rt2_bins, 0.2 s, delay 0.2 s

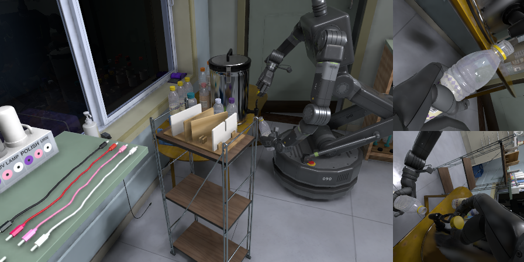R 377 17 621, 45 -10 -89, 11 99 -5, 23, tips 14 28 124, 23 66 125, 6 67 125, -10 43 56, -22 42 51. L 321 18 352, -16 -98 -8, -93 12 35, 25, tips 18 -20 125, 23 -73 127, 6 -48 117, -12 -53 118, -28 -90 109. Base. Camera 531 1556 1278, 13 -85 -51, -99 -12 -6

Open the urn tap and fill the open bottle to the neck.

0 131 127 129 130 125 117 232 128 128 128 128 128 128 128 128 128 128 128 128 128 128 128 128 128 128 128 128 128 227 128 128 128 128 128 128 128 128 128 128 128 128 128 128 128 128 128 128
